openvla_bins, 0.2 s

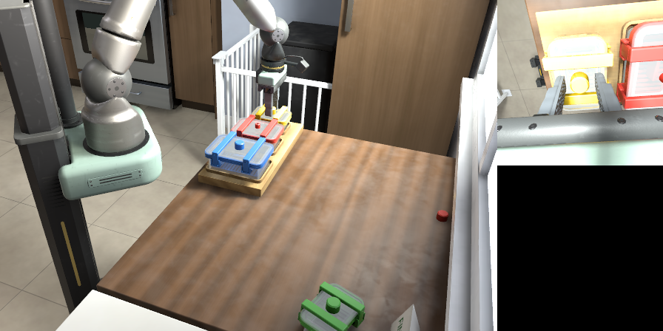R 66 -165 1348, 0 84 55, -37 51 -78, 38. Base. Camera 686, 1 -84 -55

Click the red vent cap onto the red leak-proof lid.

128 127 128 128 128 128 88 128 128 128
